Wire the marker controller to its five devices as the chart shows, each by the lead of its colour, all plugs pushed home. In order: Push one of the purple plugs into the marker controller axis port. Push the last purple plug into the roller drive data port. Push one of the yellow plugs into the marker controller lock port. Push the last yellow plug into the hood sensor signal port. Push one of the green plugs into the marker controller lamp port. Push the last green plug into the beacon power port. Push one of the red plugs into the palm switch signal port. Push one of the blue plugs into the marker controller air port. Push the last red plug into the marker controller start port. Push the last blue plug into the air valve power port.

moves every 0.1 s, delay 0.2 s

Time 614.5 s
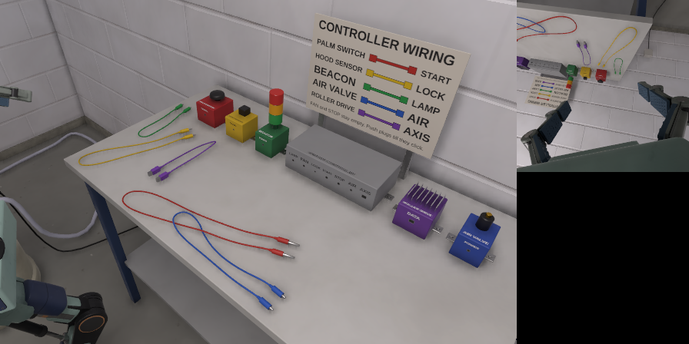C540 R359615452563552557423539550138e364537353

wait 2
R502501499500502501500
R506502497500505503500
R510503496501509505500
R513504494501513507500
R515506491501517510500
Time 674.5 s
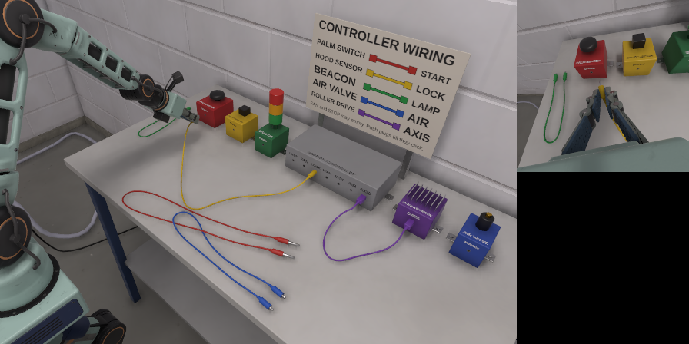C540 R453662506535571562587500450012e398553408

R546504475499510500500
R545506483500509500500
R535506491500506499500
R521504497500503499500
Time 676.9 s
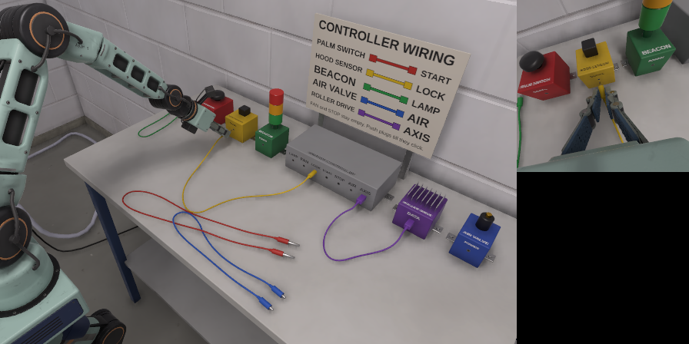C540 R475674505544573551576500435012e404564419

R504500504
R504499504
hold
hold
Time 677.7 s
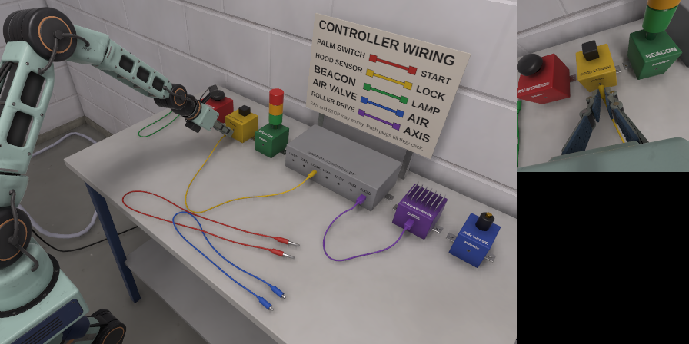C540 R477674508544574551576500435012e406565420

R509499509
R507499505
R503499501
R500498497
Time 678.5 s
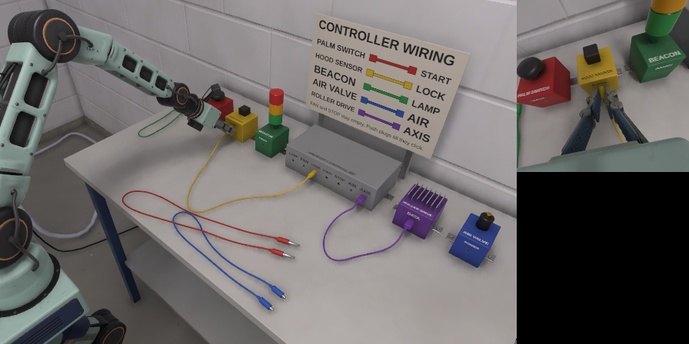C540 R478674509544573552576500435012e406566421

hold
hold
hold
hold
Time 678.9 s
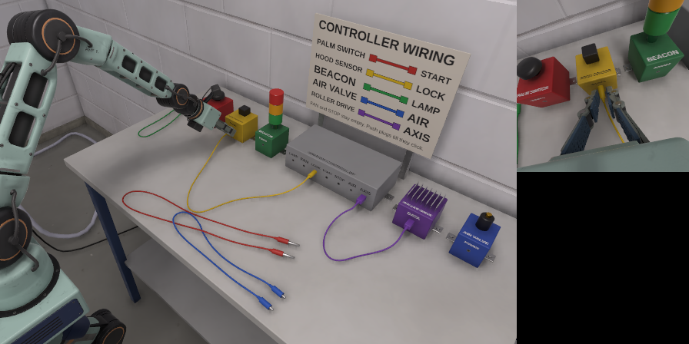C540 R478674509544573552576500435028e406566420

hold
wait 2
R498496498
R496491495
R493483492
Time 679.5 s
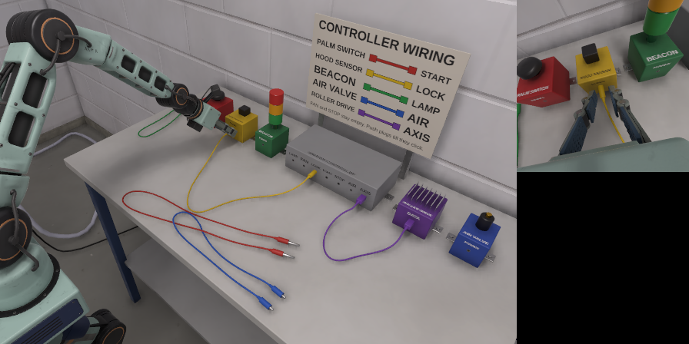C540 R478674509544573552576500435029e405565420

R490477489
R489469488
R490465488
R492470492
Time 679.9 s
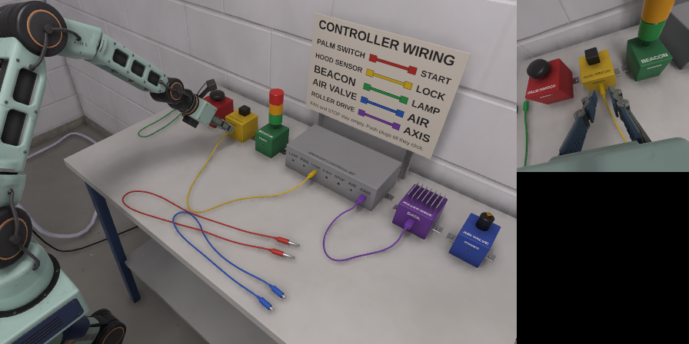C540 R474666505544573552576500435029e401558414

R496481496
R498489498
R500493498
R500497499
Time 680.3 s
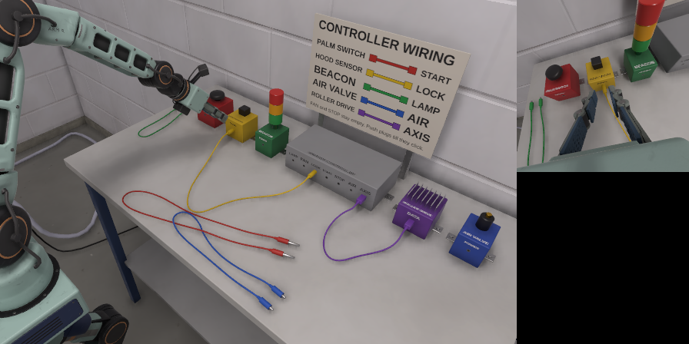C540 R471654501544573552576500435029e397552408

hold
hold
B501502500
B502509500
B504517500
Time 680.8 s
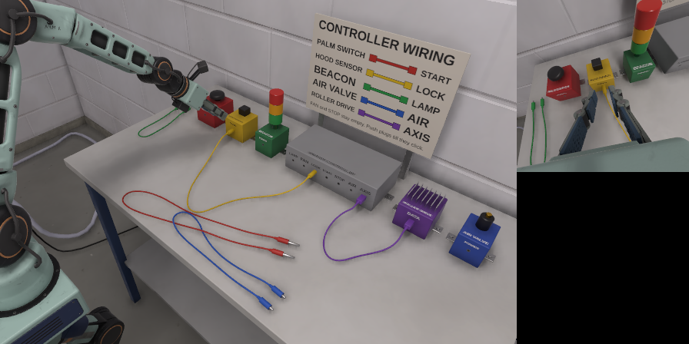C540 R471653501544573552576500435029e397552407

B506523500
R500500501 B508527500
B508528500
B507525500
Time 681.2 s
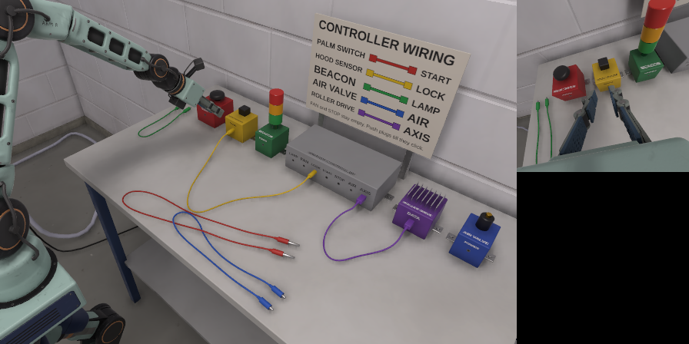C540 R467653508544573552576500435029e392552415

B505519500
B503511499
hold
hold
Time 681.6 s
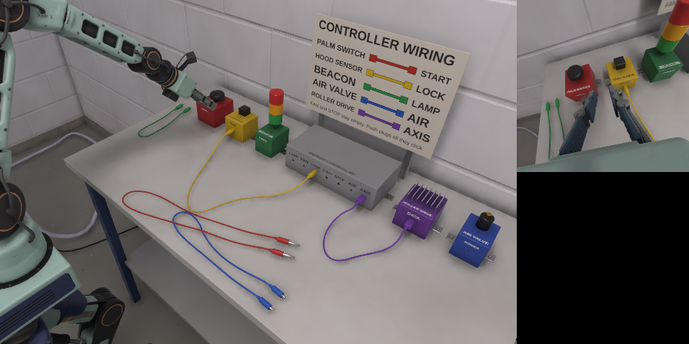C540 R461653517545573552576500434029e387552423

hold
hold
hold
hold
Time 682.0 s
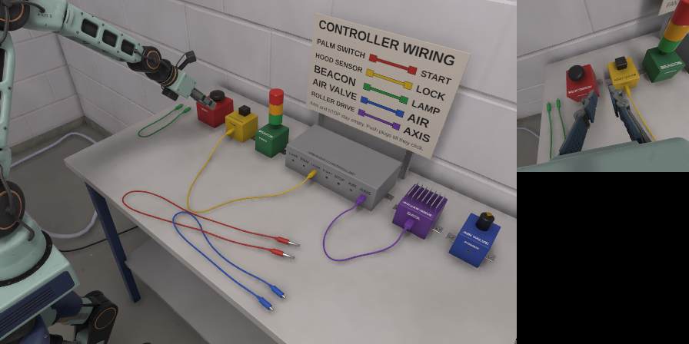C540 R461653517545573552575500434029e387552423

R494502508500499500500
R487505519500498499500
R478508533500497499500
R471510543501496499500
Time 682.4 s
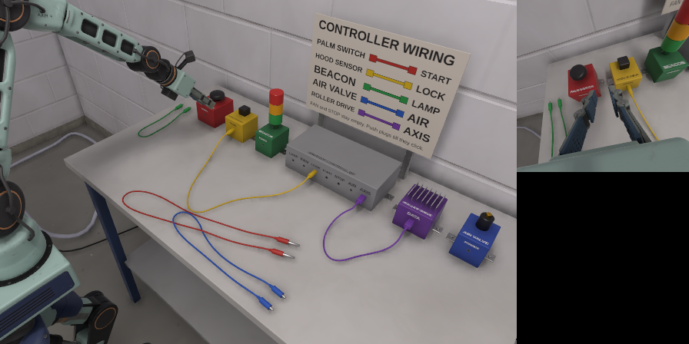C540 R459654520544573552577500436029e386554425

R467512548502495499500
R466513548502495499500
R467515547502496499500
R470517543501497499500
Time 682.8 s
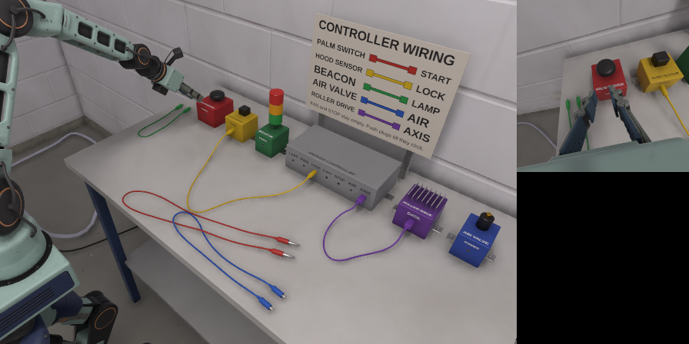C540 R445659540541572556581500441029e379563436

R478515532501498499500
R487510519
R493505510501499500500
R496504505501499500500
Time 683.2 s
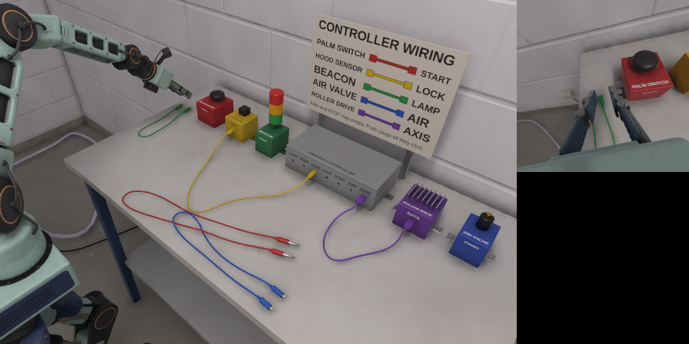C540 R434665554540571558582500443029e372574445

hold
hold
hold
hold
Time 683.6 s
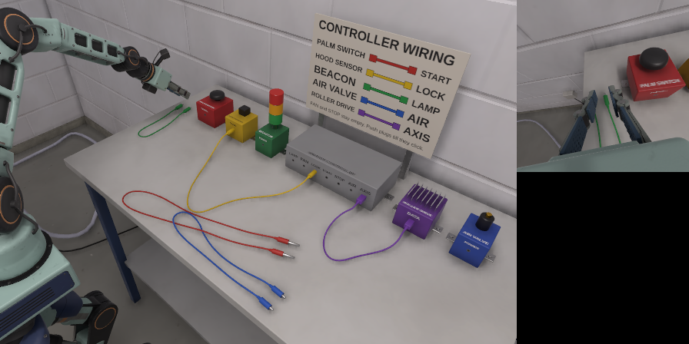C540 R433666556540570559583500444029e372575446

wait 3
R501499500
hold
R501500500
hold
hold
R500507500
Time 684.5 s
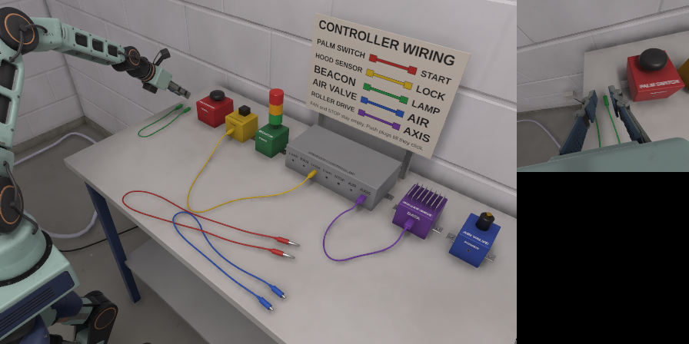C540 R434666556540570559583500444029e373574446

R500514500500499500500
R500523500
R500527500500499500500
R500525500500499500500
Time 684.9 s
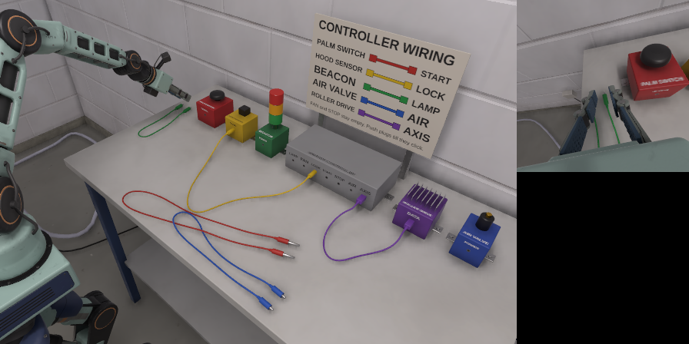C540 R434672556540570559583500444029e373577447

R500520500500499500500
R500514500
R500510500
R500506500
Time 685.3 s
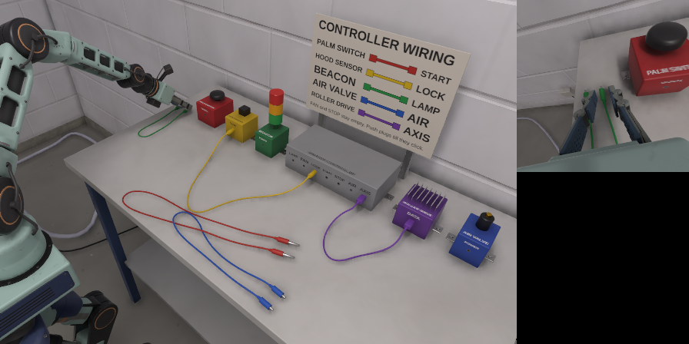C540 R434681556539570560584500445029e374582450

hold
R500501500
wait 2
R500500500500500500471
hold
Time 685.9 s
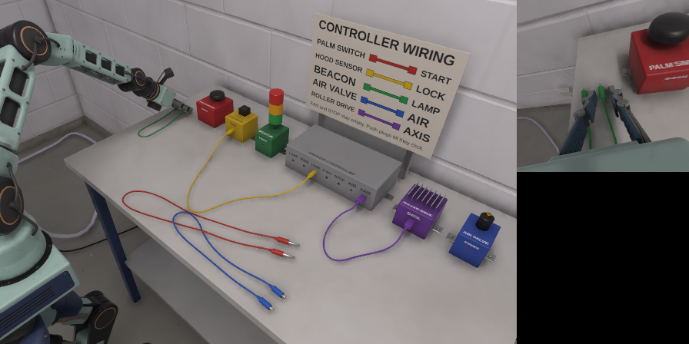C540 R434683556539570560584500445029e374583451

hold
hold
hold
hold
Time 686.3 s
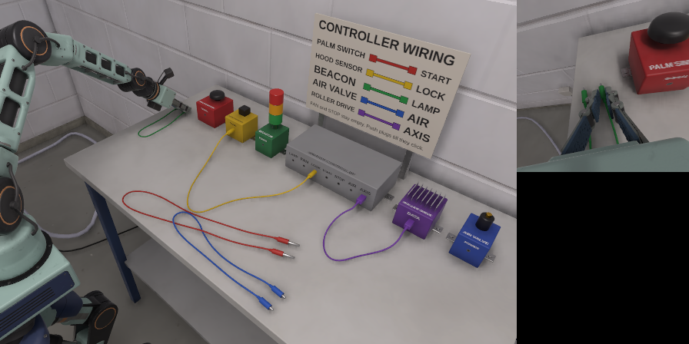C540 R434683556539570560584500445012e374583451

hold
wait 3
R500494499
R500487496
R500479485
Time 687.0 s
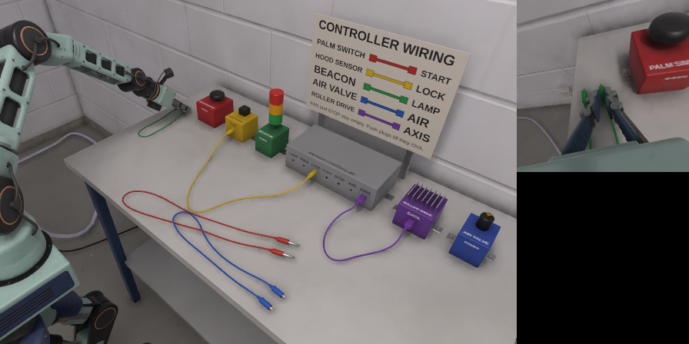C540 R434682556539570560584500445012e374582450

R500474473500501500500
R501473459
R504477448499502500500
R507482442
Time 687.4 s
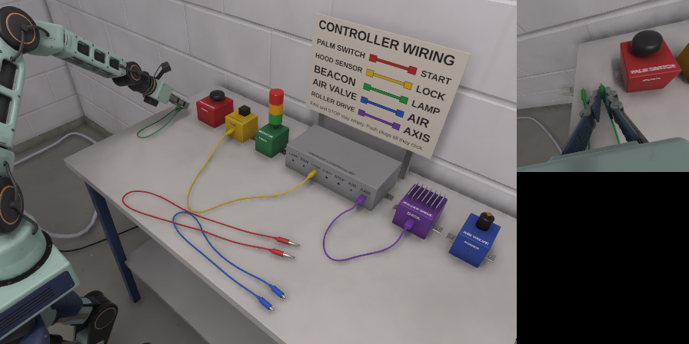C540 R434671544539570560584500445012e373569442

R509486441499502500500
R511490440499502500500
R513493440499502500500
R515496439499502500500
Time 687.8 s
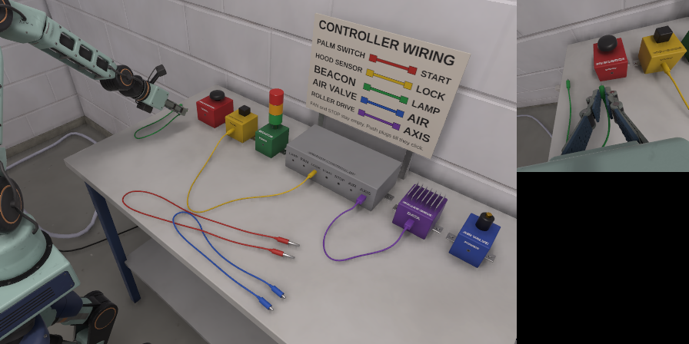C540 R438665519541570559582500443012e374554426

R516497440499502501500
R518499441499502501500
R520500441500502500500
R522501443500502500500
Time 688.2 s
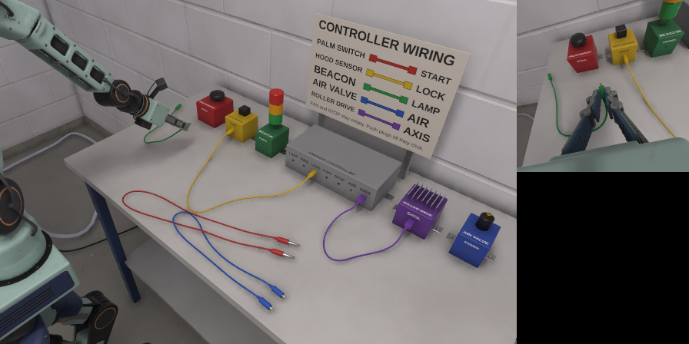C540 R445663492542570558581500441012e381545411

R524501443499502500500
R528501444
R530501447500501500500
R534501450500502501500e516498484
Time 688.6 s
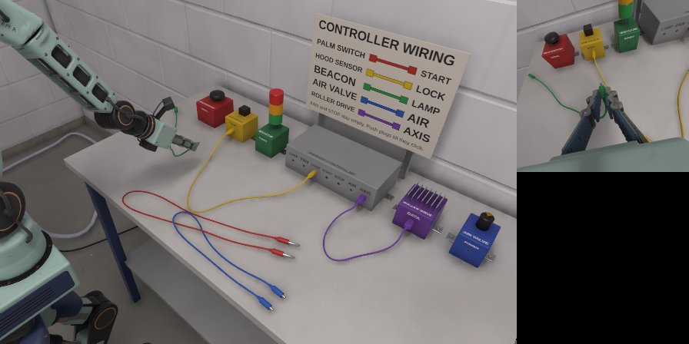C540 R456663467544570557579500439012e389540399

R538499455
R543497462
R547495470499501500500
R549494488499502500500
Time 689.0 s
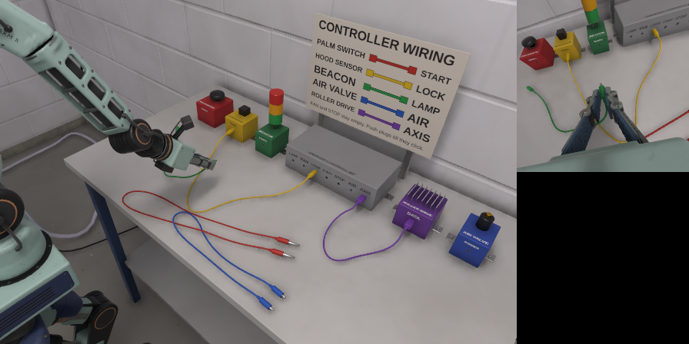C540 R473663448544570556578501438012e397540393

R551494505
R550497523499502499500
R548500535e525519528
R544503541e524522529
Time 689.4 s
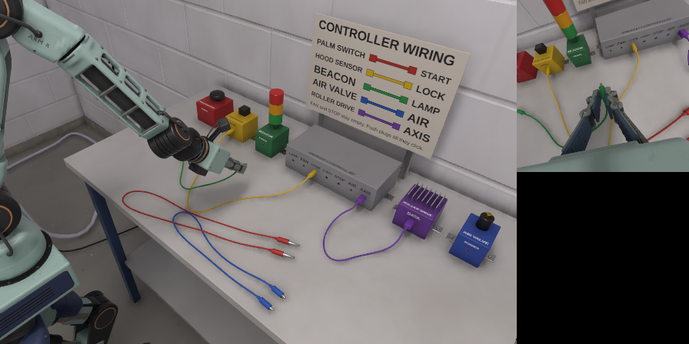C540 R495661448545571554577500436012e408545397

R539504539501501499500e522522525
R528502529
R516501519
R508500511
